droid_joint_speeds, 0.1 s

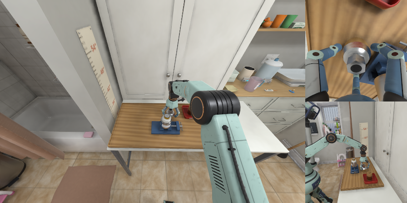R joints -16 47 67 -3 59 -162, 596 171 911, 1 0 -100, -100 2 -1, 81, tips 0 -48 147, 42 24 146, -43 25 147. Torso joints 278. Base. Camera 54 223 1532, 72 12 -69, 16 -99 0

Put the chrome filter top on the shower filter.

[0.00, 0.11, -0.03, 0.00, -0.08, 0.00, 0.49, 0.000, 0.015, 0.000, -0.010, -0.003, 0.000, 0.013, -0.013, 0.000, 0.000, 0.000, 0.000, 0.00]
